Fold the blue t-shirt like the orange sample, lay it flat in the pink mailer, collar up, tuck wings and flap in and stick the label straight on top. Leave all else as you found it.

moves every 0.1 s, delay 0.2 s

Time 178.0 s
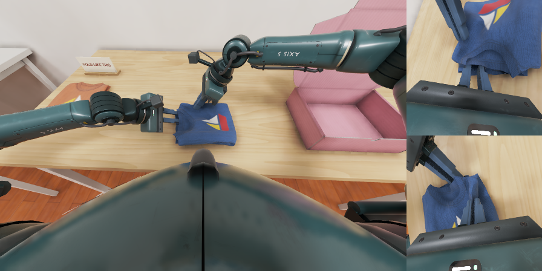C555 R493588343450587504502496600004e588528310 L480591335562563546499559419015e378552277 E500555

R500503501 L492499499
R499503501 L489499499
R499504501 L486499500
R500504501 L486499499499500500503
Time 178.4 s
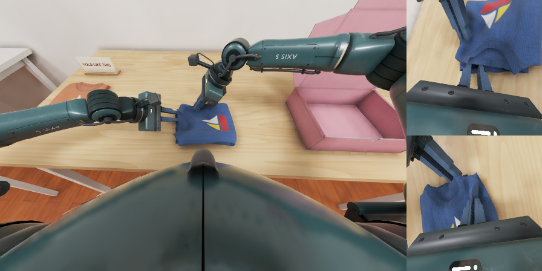C555 R493590343450587504502496600004e588529310 L478590335562564546499559419015e377551276 E500555

R500503501 L486499499498500500503
R500503500 L485498499497500501504
R500503500 L485495499495500501500
R500503500 L485491498493499501506
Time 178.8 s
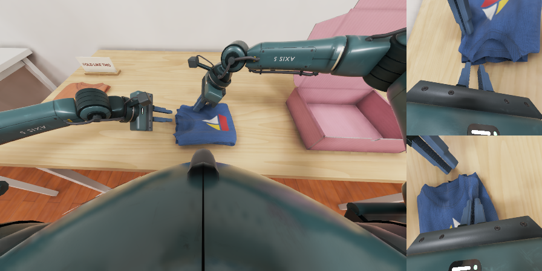C555 R493591344450587504502496600004e588530310 L472590335562564545499558418018e373549271 E500555

R500503500 L485488497491499501500
R500503500 L485486496491499501500
R500502500 L487488497493499501500
R500502500 L490491498495500501500
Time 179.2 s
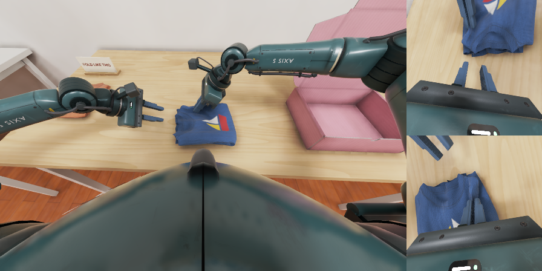C555 R493593344450587504502496600004e588531310 L465586334561570539499549413028e372545267 E500555

L495495499
L499498500499500500503
L500500500
hold
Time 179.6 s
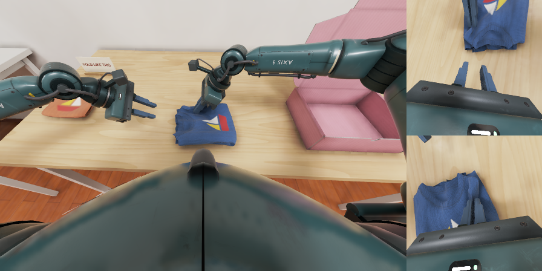C555 R493594344450587504502496600004e588531310 L461582333560573533498543410028e371543265 E500555

hold
hold
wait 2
R500500502500500500510
R500500505500500500516
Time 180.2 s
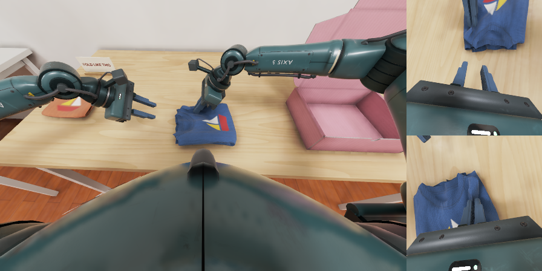C555 R493594344450587504502496600004e588531310 L461582333560573533499542409031e371543266 E500555

R500499506
R500499506500500500512
R500499505
R500498504500500500506
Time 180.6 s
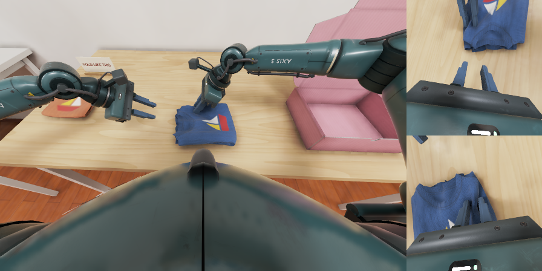C555 R493593346450587504502496600024e587531311 L461582333560573533499542409031e371543266 E500555

R501495503
R503491501
R507484501
R510479501500500500504
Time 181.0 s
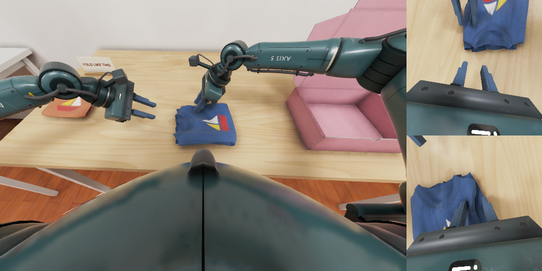C555 R493592347450587504502496600035e587531311 L461582333560573533499542409031e371543266 E500555

R513477500499500499500
R514477499499500498506
R519478497499500497500e510485493
R522478496498500497505e513486491
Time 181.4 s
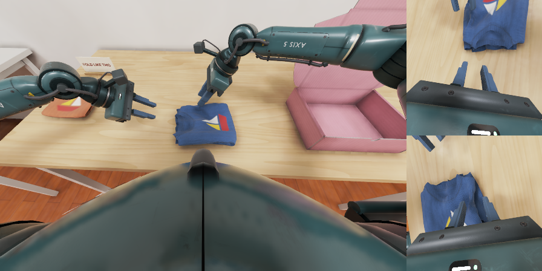C555 R498583348451587503502497600043e590528309 L461582333560573533499542409031e371543266 E500555

R524480495498500497500e514488490
R522483495498500497500
R513490497
R504497499
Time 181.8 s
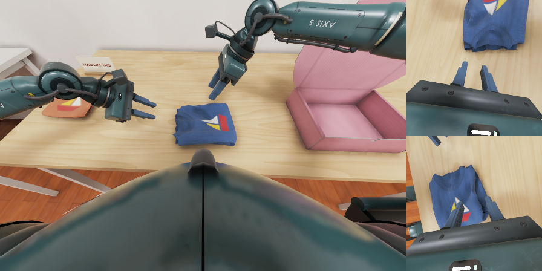C555 R508573346455589502502499600050e596522305 L461582333560573533499542409031e371543266 E500555

hold
hold
R500500498500498499500 L500499502500498501500
R500500496501496498500 L500498503499496501500
R500500494502494498500 L500496505498495501500
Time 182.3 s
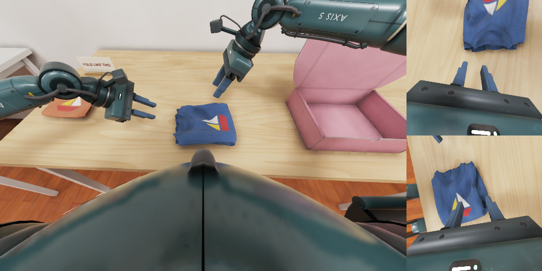C555 R510572345456590501502500600050e598521304 L461582333560573533499542409031e371543266 E500555

R501500492502493497503 L499495507497494501504
R501500491502492497500 L499495508497492502500
R500500489503491496500 L499495509496490502503
R501499487503489495500 L500493510495489502500
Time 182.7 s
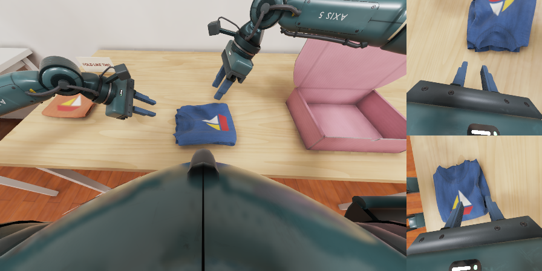C555 R510572343459591499494498600053e597520304 L460581335556575535505539408035e372543268 E500555

R501499486504487495500 L499493511495487503503
R501500484504486495500 L499493511495486503500e509494517
R502500484504485494503 L499493511494485503504e510493518
R502500485504484494500 L499493511494485504500e510492519
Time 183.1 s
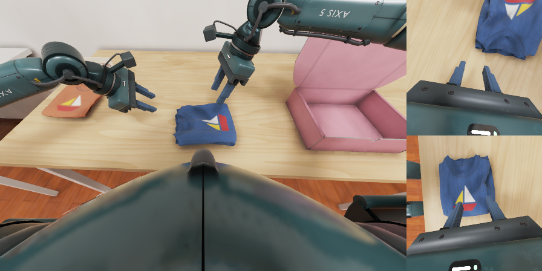C555 R510571337465594498477494597053e597518304 L460578339547580538519533408041e374542274 E500555

R502501485504485494500 L500494510494485504503
R502500486504485494500e496493500 L500495509493484503500
R501499487505484494500 L500495509494484503503
R501501487505485494500 L500497508494485503500
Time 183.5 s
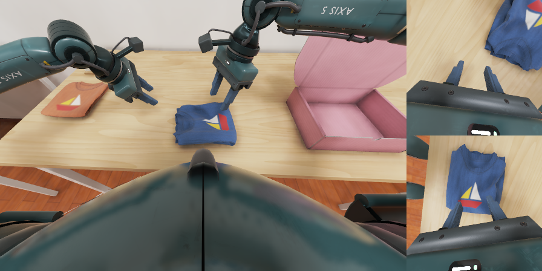C555 R511571330475597497454491589056e595516304 L460574344533586540538526411048e379538282 E500555

R501501488504485494504 L501498506494485504504
R501500489504485494500 L501498505494485504500
R501500490504485494500 L501499504493485503500
R500501490504485494500 L502500503493484501500
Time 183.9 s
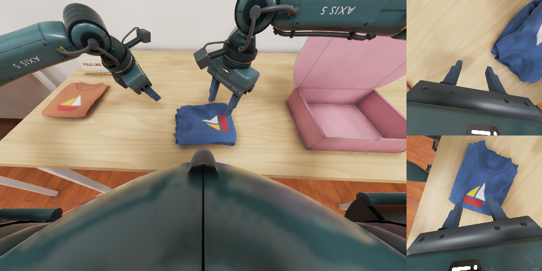C555 R512571325484599499434490574060e593514304 L460574348519591537557520421055e385536290 E500555

R497501491504485494500 L504500503493483499504
R491501490505486494500 L507501502493483498500
R486502491505486494504 L510502502493484497500
R482503491504486495500e473492507 L512503502493484496500
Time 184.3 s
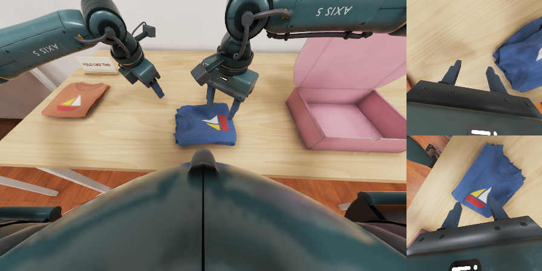C555 R511572320493600503418493556060e589512305 L461573349509595531575514435059e391534296 E500555

R478504492504486495500e471492507 L513503501493483497505
R476504493504486494500 L515503501493483497500
R475505493504486494500 L515503501493483497500
R475505494505487495500 L515503500493483497500
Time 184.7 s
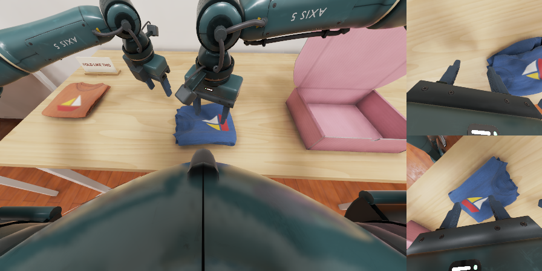C555 R504573316500600509407497537064e579508308 L466575350507597522589503455064e397534301 E500555

R476505495505486495504 L515503500493483497504
R479505497504486494500 L515504500493484496500
R482506499504487494500 L513505499494485497500
R486506501503491496500 L511505498496489498500
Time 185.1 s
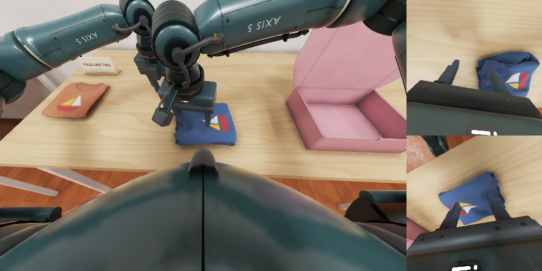C555 R493575314506598517401503516068e563507310 L472576350507599513598495480068e404534306 E500555

R489507501502495499500 L510506497497493499500
R491508502 L508507495498497499500
R492508504500499500500 L507508493
R493507504 L505507493
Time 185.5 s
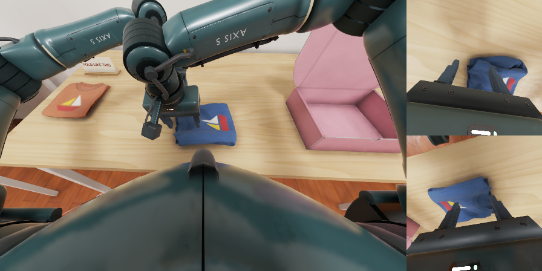C555 R486578314510597522400509502068e554508311 L478578349509599507600491498068e408536308 E500555

R495507504 L505507492
R497506504 L504507493499500500500
R497505504 L503506494
R498504503 L502504495
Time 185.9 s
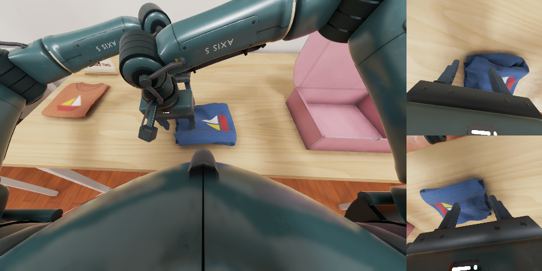C555 R483581315510597522400510501068e551510311 L480581346510599506600491499068e409538308 E500555

R498503502 L501503496
hold
hold
hold
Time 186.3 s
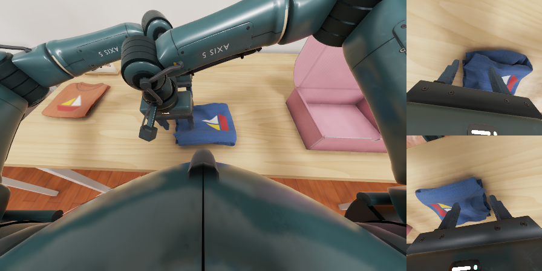C555 R482583317509597522400509501068e550511312 L481584344509599505600491499068e409539308 E500555

R501502500 L501501500
R500505500 L501504499
R500508499 L500507499
R500510499500500500497 L499509499
R500511499 L500511499
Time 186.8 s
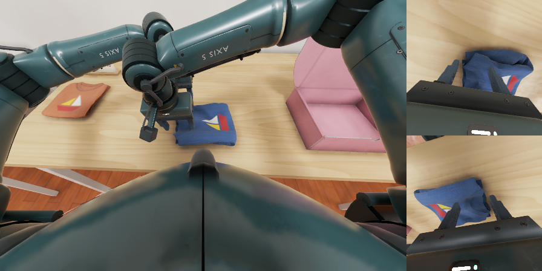C555 R482584317509597522400509501068e550512312 L482584343510599505600491499068e409539308 E500555

R500512499 L500511499
R500512500 L500510499
R500511500 L500510499
R500511500 L500511500
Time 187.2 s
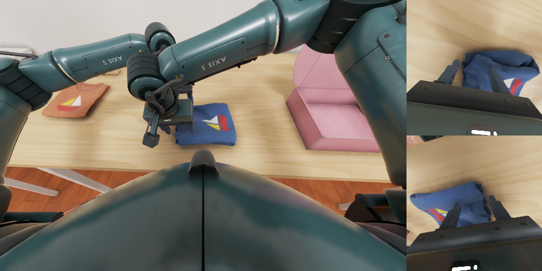C555 R482589316509597522400509501065e549514313 L481589343510599505600491499068e408541308 E500555

R500512500 L500511500
R500512500 L500510500
R500511500 L500510500
R500508500 L500508500
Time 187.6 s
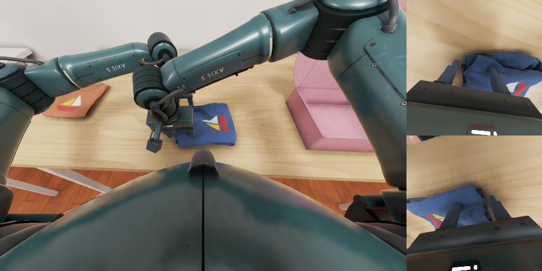C555 R482594316509597522400509501065e548517313 L481593343510599505600490499068e408543308 E500555

R500506500 L499506500
L499505500
R500504500
hold
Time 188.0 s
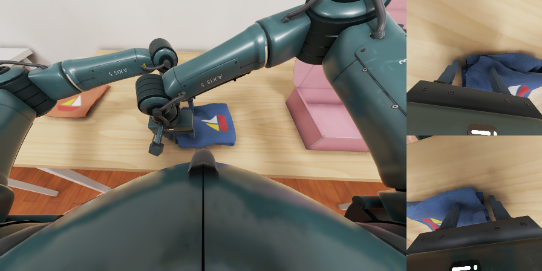C555 R482597316509597523400509501065e547518314 L482596343510599506599490499068e408545308 E500555

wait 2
R502504500499500499500 L501505500
R503504500499500498496 L502505500500501499493
R504504500 L503505500
R505504500500500498491 L504505500499500499490
R506504500e498497499 L505505500
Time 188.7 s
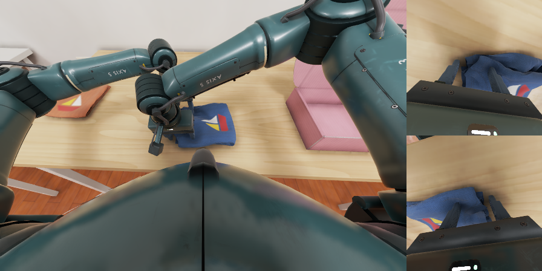C555 R482597316510597523401510501062e547518314 L482596343512599506599488498063e408545307 E500555

R506504501499500497492 L503505500500500499493
R506504501 L504504500
R506504501500500498494 L503504500499500499494
R507504500500501497500 L504505500499500499500
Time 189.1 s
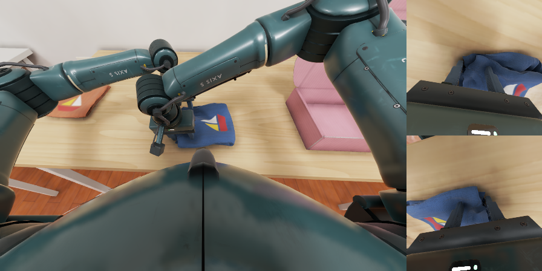C555 R483597316512597522401512501051e547517314 L483596343513599506599487498051e408545308 E500555

R506504500500501496493 L503505500500500499495
R506504501499500496500 L504505500500500498500
R506504501499500496493 L503505500499500498493
R507504501500500496500 L504505499499500498500
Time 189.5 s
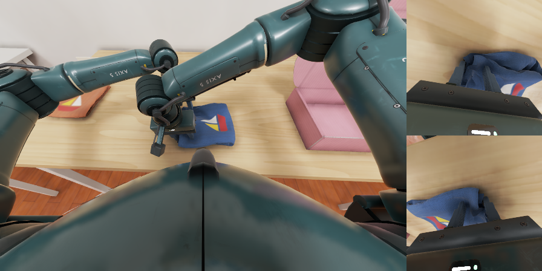C555 R485597316514596523401514502041e547517313 L485596343516599506599484499041e408546308 E500555

R507504501500500496494 L503505500500500498494
R507504500500500496500 L504505500500500498500
R506504500499500496493 L503504500499500498494
R507504500499500496500 L504504500499501498500
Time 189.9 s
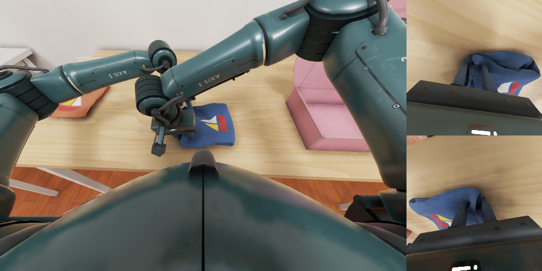C555 R486597316518596523402518501031e546517313 L486596343520598506598480499031e408547307 E500555

R506503501500500497493 L503504500500500498493
R506503501500500497500 L503504499
R504503500500500497494 L503504500499500499493
R504503500 L503504500
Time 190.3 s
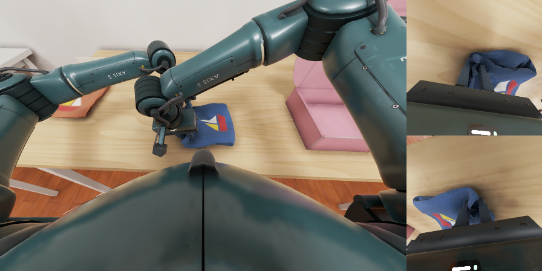C555 R488597316521595522402522501020e545517313 L487595343523597506597477499021e407547307 E500555

R503503500499500499493 L502505499500500500493
L501505499500500500500
R501503500500500500494
hold
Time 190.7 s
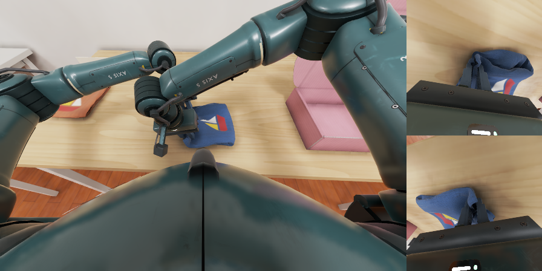C555 R489597316524595522403524501012e545516313 L488595343525597506597475499013e407548307 E500555

hold
L500505500499500501490
hold
R501503501499500500504 L500505500499500501497
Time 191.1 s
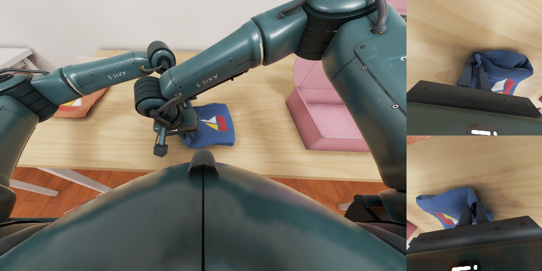C555 R489597316524594523403524501010e545516313 L488595343525597506597475499011e407548307 E500555

R501503500499500500490 L500505499499500501495
R501503500 L500505499500501500495
hold
L500506500499500501500
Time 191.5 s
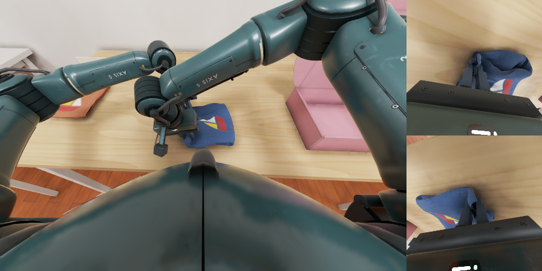C555 R489597316524595522403524501010e545516313 L488595343525597505597475499009e407548307 E500555

hold
hold
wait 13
R501500500 L500502499
R502497500 L500499499
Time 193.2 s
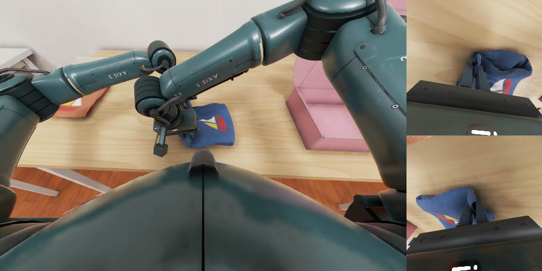C555 R489597316524595522403524501010e545516313 L488595343525597505597475498009e407548307 E500555

R502493500 L501495500
R502489500 L502490500
R502487500 L502487500
R502486500 L502486500
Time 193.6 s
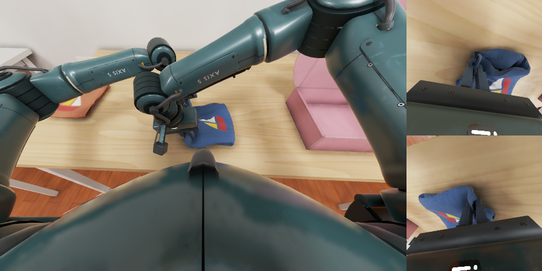C555 R489595316524595522403524501009e546515313 L488593343524597505597476499008e408547307 E500555

R501486500 L501486500
R501486500 L501486500
R501486500 L502486500
R501487500 L502487500
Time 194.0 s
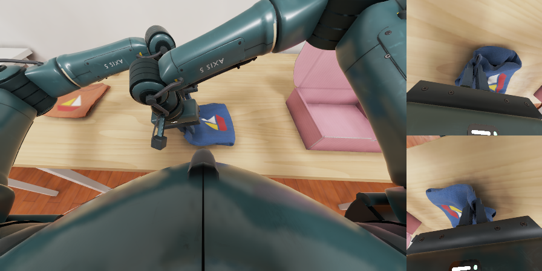C555 R490588316524595522403524501009e548512312 L489587343524597505597476498008e408544308 E500555

R501490500 L501489500
R501493500 L500493500
L500497500
R500499500
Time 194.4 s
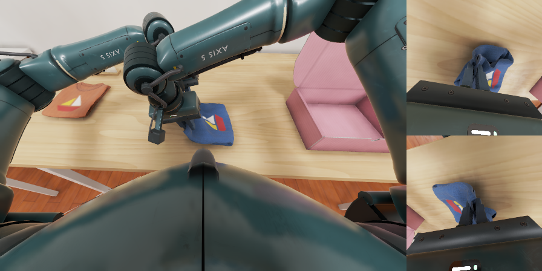C555 R490583316524595522403524501009e549509311 L490582343524597505597476498008e409542308 E500555

hold
L500500500
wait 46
R501497500 L501497500
R501494500 L501494500
R501491500501500501500 L502491500501500500500
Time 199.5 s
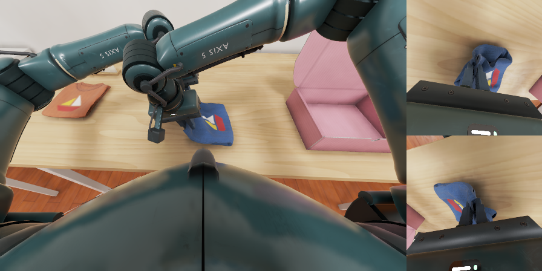C555 R490583316524595522403524501009e549509311 L490582343524597505597476498008e409541308 E500555

R502489500 L503489500
R503486500501500501500 L504486500501500501500
R503484500501500501500 L504483501501499502500
R505481500501499501500 L505481501
